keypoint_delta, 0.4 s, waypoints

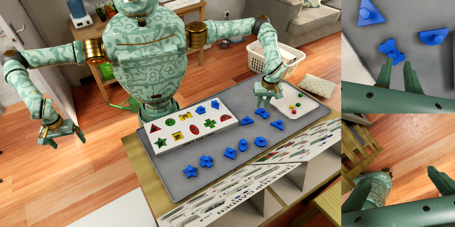R -495 668 489, 0 100 0, -98 0 -18, 110. L 378 715 689, -1 100 0, -99 -1 13, 22. Base. Camera 789, -7 73 68, 100 9 0

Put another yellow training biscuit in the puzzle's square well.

R500500500 L660518523502500490503499509 B500500500
